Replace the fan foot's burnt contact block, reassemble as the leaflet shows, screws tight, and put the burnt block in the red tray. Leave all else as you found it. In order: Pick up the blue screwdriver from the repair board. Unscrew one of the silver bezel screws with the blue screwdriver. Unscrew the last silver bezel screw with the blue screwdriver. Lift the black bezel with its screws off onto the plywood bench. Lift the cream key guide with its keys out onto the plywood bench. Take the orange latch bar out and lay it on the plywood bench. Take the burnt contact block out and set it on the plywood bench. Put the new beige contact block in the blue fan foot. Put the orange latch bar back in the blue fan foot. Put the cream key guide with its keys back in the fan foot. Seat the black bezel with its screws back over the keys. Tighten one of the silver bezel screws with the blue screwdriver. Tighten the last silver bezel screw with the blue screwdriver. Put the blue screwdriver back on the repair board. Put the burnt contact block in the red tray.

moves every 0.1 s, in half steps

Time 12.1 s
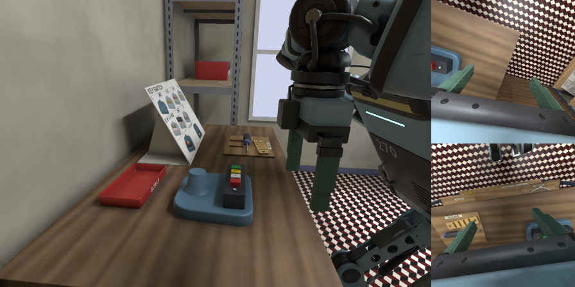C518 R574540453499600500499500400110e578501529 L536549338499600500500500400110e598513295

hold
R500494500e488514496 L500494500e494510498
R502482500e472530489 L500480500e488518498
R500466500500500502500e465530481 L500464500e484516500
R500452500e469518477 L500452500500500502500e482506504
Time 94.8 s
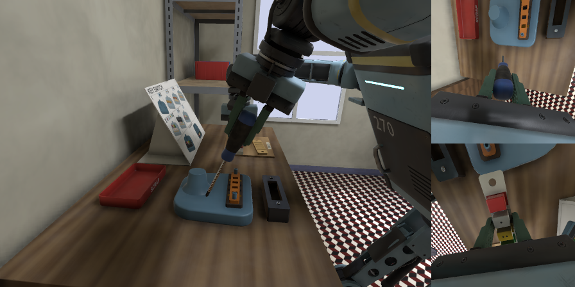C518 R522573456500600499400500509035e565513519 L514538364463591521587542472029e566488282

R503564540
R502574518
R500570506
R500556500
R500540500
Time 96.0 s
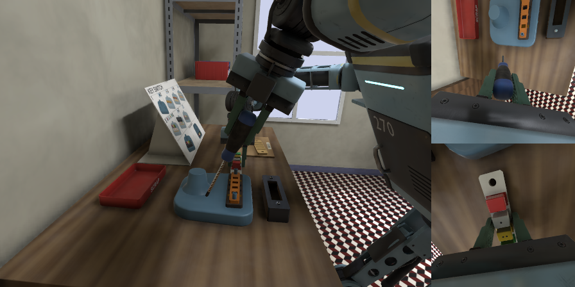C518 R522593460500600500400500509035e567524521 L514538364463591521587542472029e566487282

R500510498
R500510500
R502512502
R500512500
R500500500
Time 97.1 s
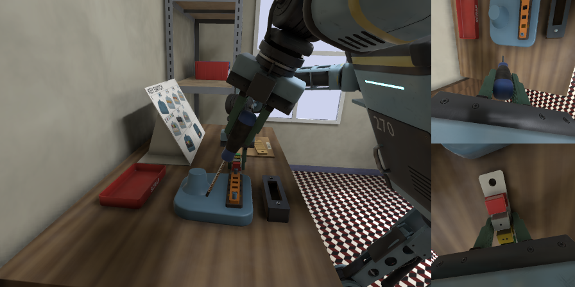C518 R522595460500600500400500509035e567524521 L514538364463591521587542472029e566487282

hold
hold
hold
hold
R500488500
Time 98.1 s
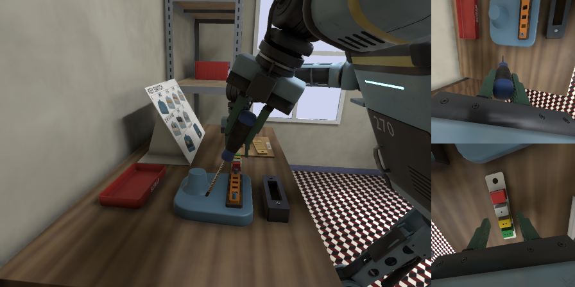C518 R522582460500600500400500509052e567519522 L514538364463591521587542472029e566487282

R498436482
R495438456
R492454430e461474451
R490478412e452482435
R489494404
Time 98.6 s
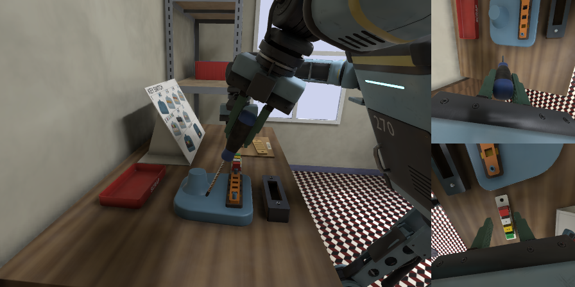C518 R521571443500600500400500509042e560513513 L514538364463591521587541472029e566487282

R489500400
R489500400
R489500402
R489500406500500500500
R490500410
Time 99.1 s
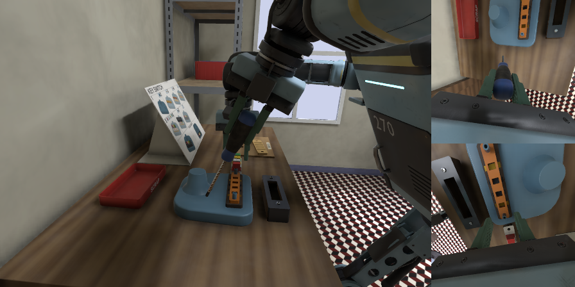C518 R518571417500600500400500509042e550513490 L514538364463591521587541472029e566487282

R492500420
R494502432
R495508454
R497514474
R498512490
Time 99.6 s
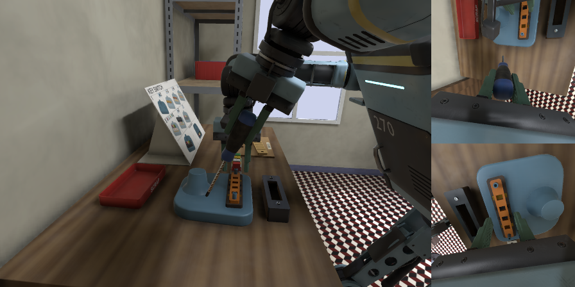C518 R517573404500600500400500509042e547515475 L514538364463591521587542472029e566487282

hold
R500500500
hold
R500502500
R502512506
R504524516
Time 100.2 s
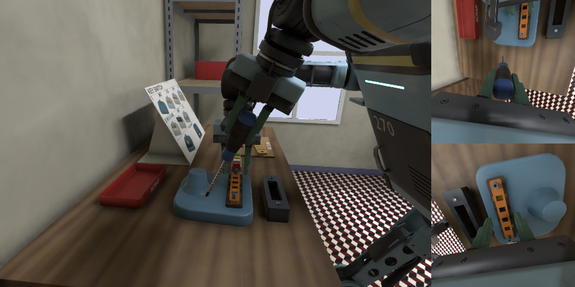C518 R517575404500600500400500509042e546516475 L514538364463591521587542472029e566487282

R504536514
R502546508e500516504
R500544502
R500534500
R500518500
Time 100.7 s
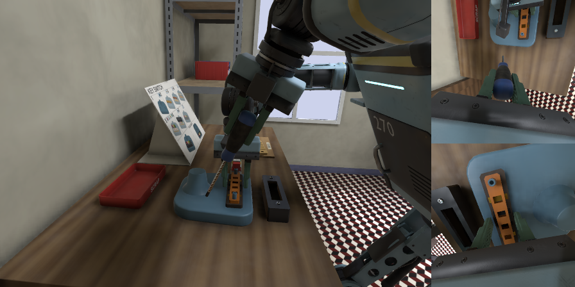C518 R518585406500600500400500509042e547520477 L514538364463591521587541472029e566487282

R500506500
hold
R500500500500500500460
R500500500500500500460
R500500500500500500463
hold
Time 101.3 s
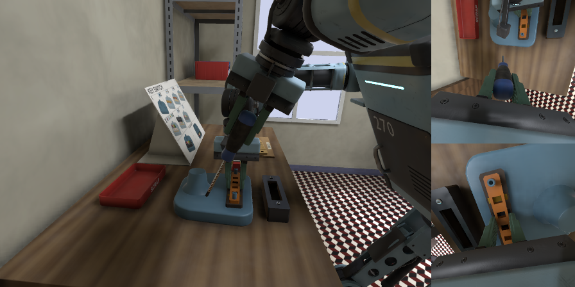C518 R517585406500600500400500509024e547521477 L514538364463591521587542472029e566487282

hold
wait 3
R500484500
R500466500
R500450500
R502448504
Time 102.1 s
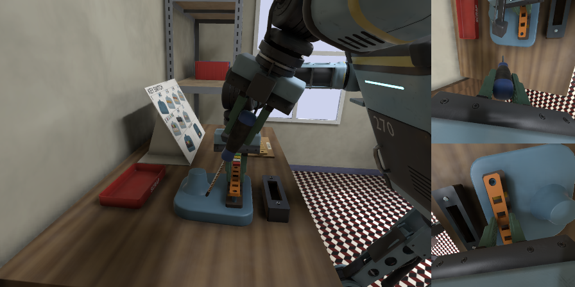C518 R518579406500600500400500509023e547517477 L514538364463591521587541472029e566487282

R508452518
R519462538
R534478565
R544492585
R551500595
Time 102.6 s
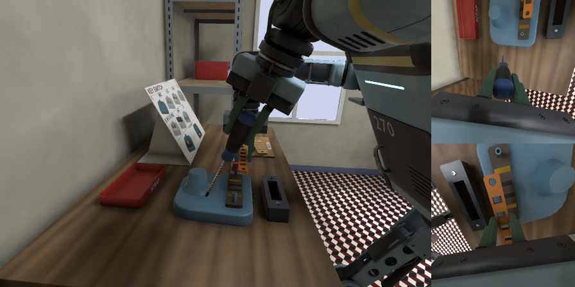C518 R524571419499600500400499509023e550513492 L514538364463591521587542472029e566488282

R551500597
R551500597
R551502595e554498589
R550512591e558500580
R546526583e560508574
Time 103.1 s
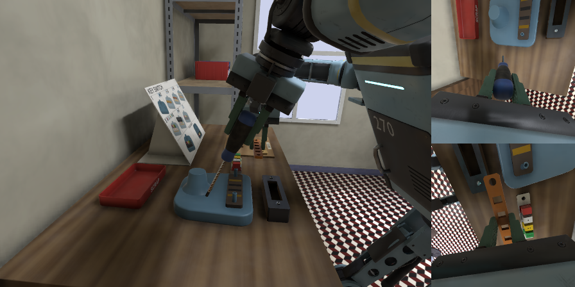C518 R537572445499600500400499509023e564513518 L514538364463591521587542472029e566487282

R532548559
R519568536
R508574516
R502570506
R500556500
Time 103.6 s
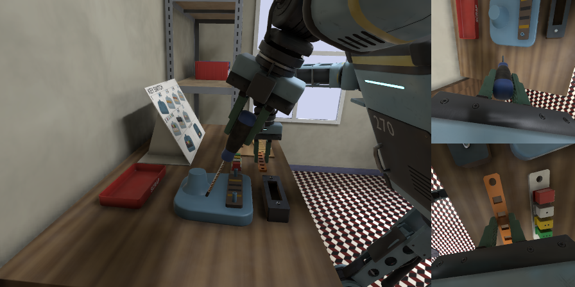C518 R542588454500600500400500509023e570521525 L514538364463591521587541472029e566487282

R500540498
R500520500
R500506500
hold
hold
hold
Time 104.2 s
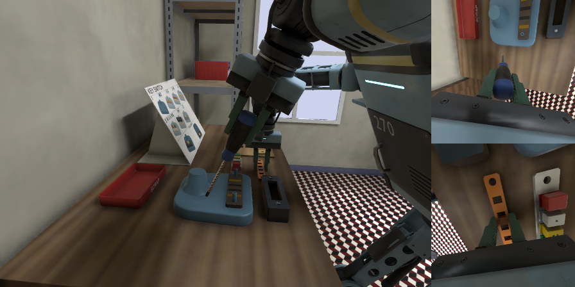C518 R542594454500600500400500509023e570524525 L514538364463591521587542472029e566487282

R500504500
R500508500
R500510500
R500510500
R500510500
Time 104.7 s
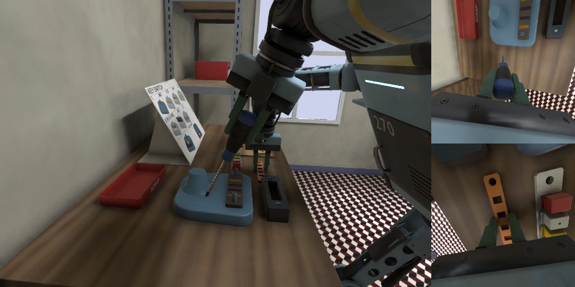C518 R542596454500600500400500509023e570525524 L514538364463591521587542472029e566487282

R500500500
hold
hold
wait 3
R500500500500500500519
hold
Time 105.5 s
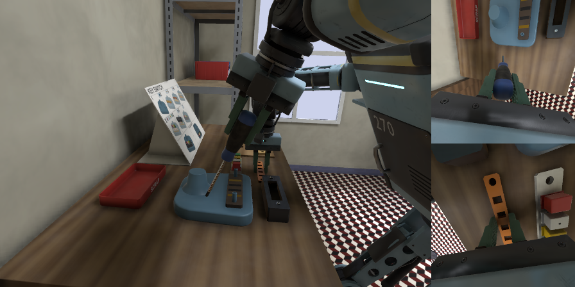C518 R542596454500600500400500509024e570525524 L514538364463591521587541472029e566487282

hold
hold
R500498500
R500484500
R500466500
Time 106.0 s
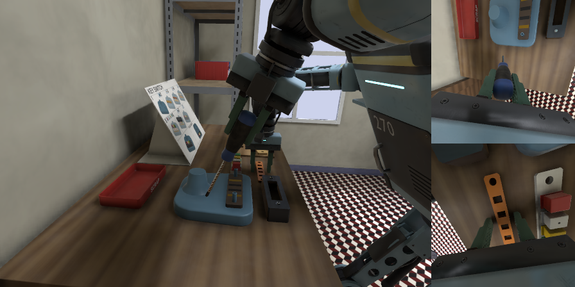C518 R542594454500600500400500509042e570525525 L514538364463591521587541472029e566487282

R500448500
R500434500
R494422490
R487418478500500498514
R475436453e461464457
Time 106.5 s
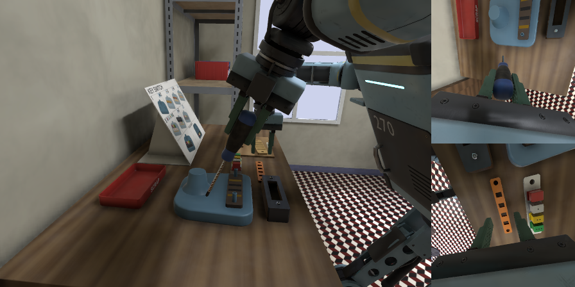C518 R541576452500600500400500509046e569517524 L514538364463591521587542472029e566487282

R462462427e444474433
R456484411
R454496409
R454500407
R452500407500500502500
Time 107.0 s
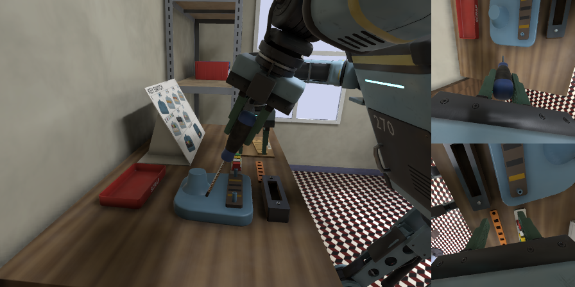C518 R530571429501600500400501509056e554514502 L514538364463591521587541472029e566487282

R454500409
R456502413
R460502423
R466502437
R475508457
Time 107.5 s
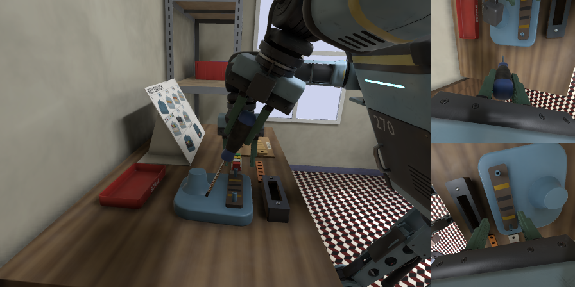C518 R519571407501600500400501509056e547514479 L514538364463591521587541472029e566487282

R485516474
R494516488
hold
hold
hold
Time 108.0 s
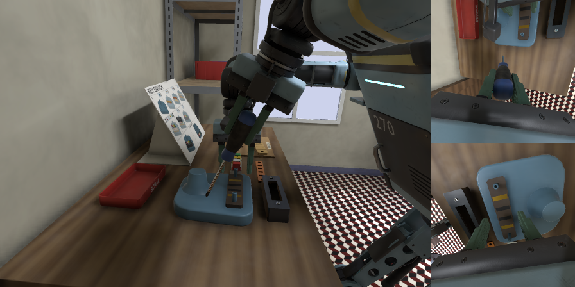C518 R517573403500600500400500509056e547516475 L514538364463591521587542472029e566487282

R500514510
R502530518
R502546516
R502554506e500522502
R500550500
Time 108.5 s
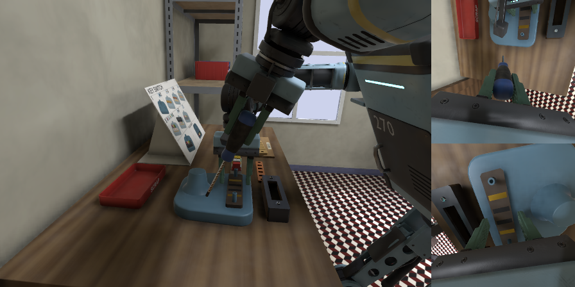C518 R517584406500600500400500509056e547520477 L514538364463591521587541472029e566487282

R500536500
R500518500
R500506500
hold
R500500500500500500460
R500500500500500500460
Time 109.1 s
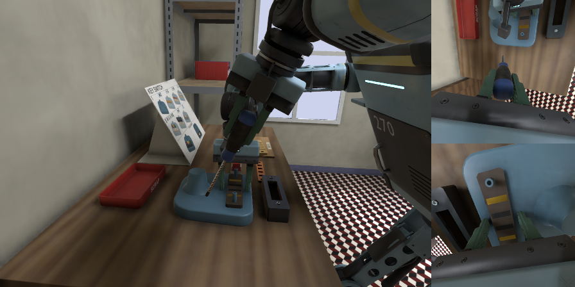C518 R517587406500600500400500509050e547522477 L514538364463591521587542472029e566487282

R500500500500500500460
R500500500500500500490
R500500500500500500490
R500500500500500500490
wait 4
R500488500
R500474500
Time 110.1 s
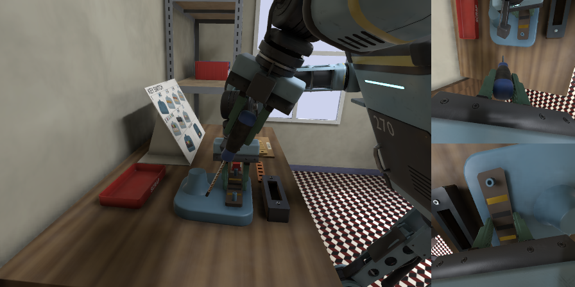C518 R517585406500600500400500509039e547522477 L514538364463591521587541472029e566487282

R500464500
R500462500
R500458500
R498454502
R494456516
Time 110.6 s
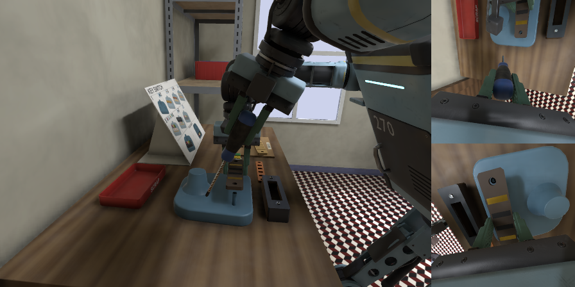C518 R517574407500600500400500509039e547516478 L514538364463591521587542472029e566487282

R489462536
R482478563
R476494583
R473500595
R473500597
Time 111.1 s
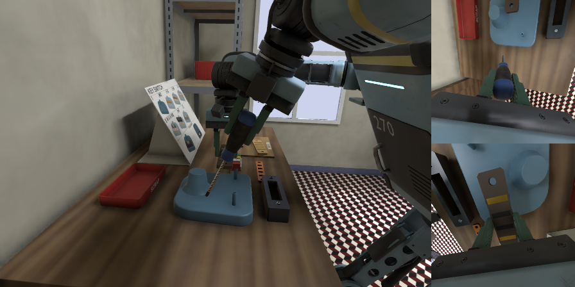C518 R511570427500600500400500509039e550514491 L514538364463591521587542472029e566487282

R473500597
R473500597
R473500599e525496553
R473504597e525496547
R474516587
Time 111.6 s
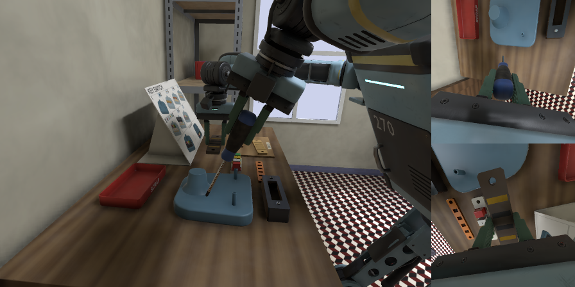C518 R503571453500600500400500509039e556514507 L514538364463591521587542472029e566487282

R480534573
R485556550
R493568528
R498568510
R500562502
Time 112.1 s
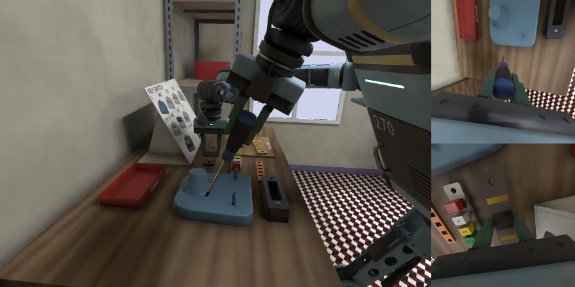C518 R500587462500600500400500509039e559521511 L514538364463591521587541472029e566487282

R500550500
R500536500
R500518498
hold
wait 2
R500502502
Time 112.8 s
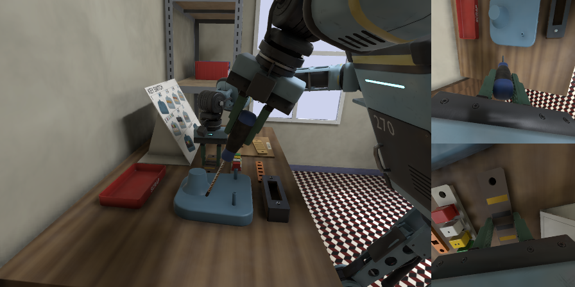C518 R500593462500600500400500509039e559525510 L514538364463591521587542472029e566487282

R500506502
R500510500
R500510500
R500510500
R500512500
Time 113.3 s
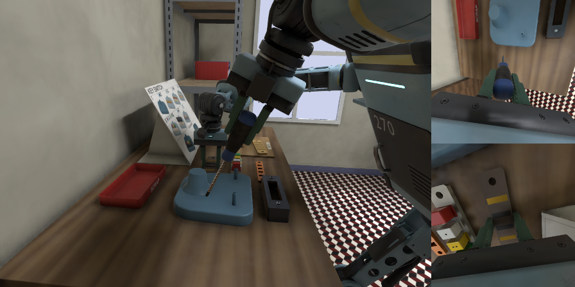C518 R500595462500600500400500509039e559526510 L514538364463591521587542472029e566487282

R500500500
hold
hold
hold
hold
hold
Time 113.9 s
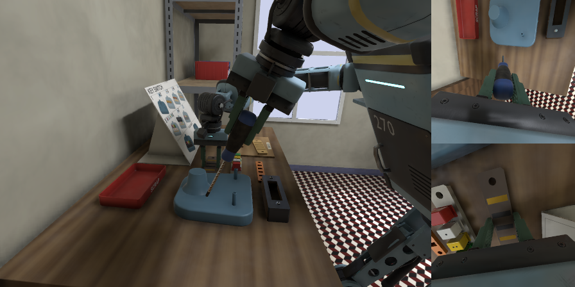C518 R500595462500600500400500509039e559526510 L514538364463591521587542472029e566487282

R500500500500500500517
hold
hold
hold
R500494500
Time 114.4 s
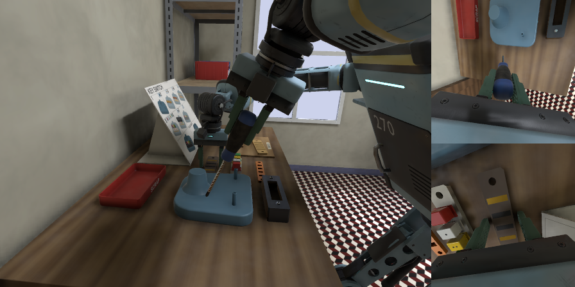C518 R500595462500600500400500509056e559526510 L514538364463591521587542472029e566487282

R500476500
R500456500
R500440500
R504428504
R514418516
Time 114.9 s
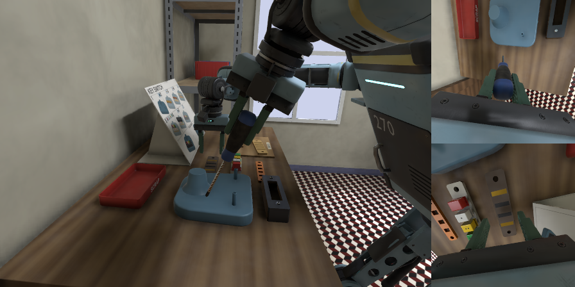C518 R501580463500600500400500509056e560520512 L514538364463591521587542472029e566487282

R533422531498498500500
R555448551498496500500
R574478566500494498500
R580492574
R580498574500496500500
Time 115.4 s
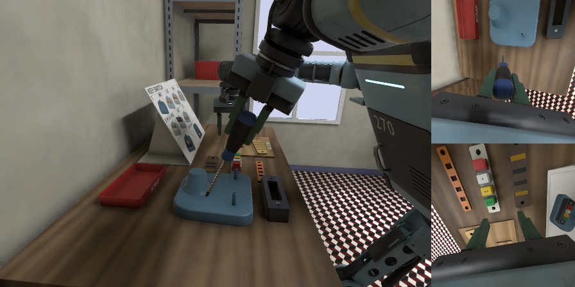C518 R518570479500600500400500506056e574515528 L514538364463591521587542472029e566487282

R582502574500494500500e586494564
R582502574500494498500
R580500574500496498500
R580502574500496498500
R580502572500494500500
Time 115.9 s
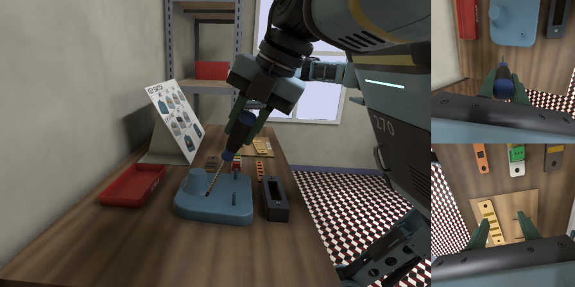C518 R540571499500600500400500501056e599515544 L514538364463591521587542472029e566487282

R574506566
R557520550500498498500
R537534533500498498500
R516538518
R506532506
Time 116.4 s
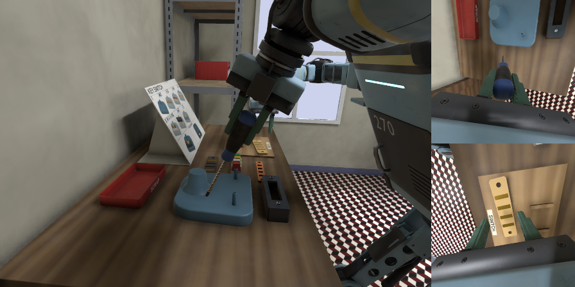C518 R550578509500600500400500499056e617517549 L514538364463591521587541472029e566487282

R500516500
hold
R500500500
hold
R498504502
R496518512
R494534518
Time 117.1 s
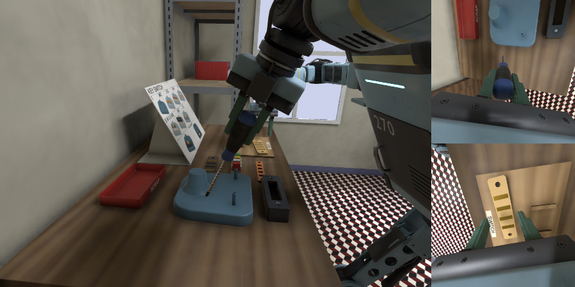C518 R550581510500600500400500499056e617518549 L514538364463591521587542472029e566487282

R496550512
R498554504
R500548502
R500534500
hold
